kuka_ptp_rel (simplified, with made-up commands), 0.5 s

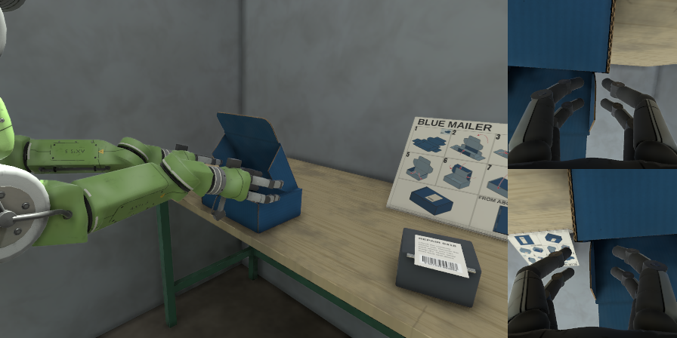R joints -23 -33 26 95 -52 -32 -15, 527 -116 917, 96 -2 -28, 4 100 5, 60, tips 18 -38 146, 18 38 146, -18 38 146, -18 -38 147. L joints -23 -33 26 94 -52 -31 -16, 527 111 916, 96 1 -28, -2 100 -4, 26, tips 18 21 146, 18 -21 147, -18 -21 146, -18 21 147. Torso joints 767. Base. Camera 27 -616 1165, 65 71 -28, 74 -67 1

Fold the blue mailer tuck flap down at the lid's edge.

R: PTP_REL {A1 0.08, A2 -8.75, A3 6.16, A4 6.83, A5 12.43, A6 -11.61, A7 -5.17}
R: GRIP(59.6)
L: PTP_REL {A1 -6.18, A2 -12.48, A3 8.64, A4 8.25, A5 12.36, A6 -9.04, A7 -17.20}
L: GRIP(26.4)
